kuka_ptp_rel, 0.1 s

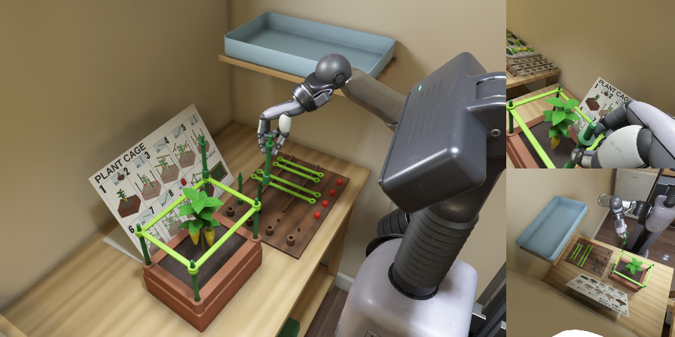R joints 120 83 101 118 -63 -78 40, 384 -175 1165, -11 45 -89, 97 24 0, 1, tips 13 30 105, 14 50 105, 5 37 62, -8 30 55. Torso joints 738. Base. Camera 87 392 1657, 39 -65 -65, -85 -52 1

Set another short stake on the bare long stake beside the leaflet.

PTP_REL {A1 0.26, A2 -4.53, A3 -0.19, A4 -2.13, A5 -2.51, A6 0.43, A7 3.65}
GRIP(0.0)
